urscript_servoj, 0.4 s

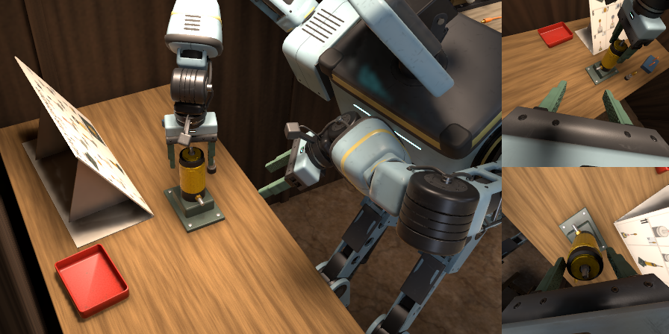R joints -4 137 10 127 -68 46 165, 395 -332 154, 1 -1 -100, 87 -50 1, 76. L joints 136 5 -102 131 50 -63 -88, 344 -124 227, 45 -55 -70, -78 -63 -1, 68. Torso joints 413. Base. Camera 956 511 1078, -48 -55 -68, -77 63 4
servoj([-0.0642, 2.3946, 0.1774, 2.2146, -1.1877, 0.8084, 2.8855]) # right
rq_move(79) # right
servoj([2.3759, 0.0885, -1.7741, 2.2806, 0.8746, -1.0977, -1.5418]) # left
rq_move(97) # left
set_torso([0.413])
set_base([0.000, 0.000, 0.0000])

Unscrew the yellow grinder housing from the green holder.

servoj([-0.0594, 2.3916, 0.1709, 2.2185, -1.1910, 0.8073, 2.8850]) # right
rq_move(194) # right
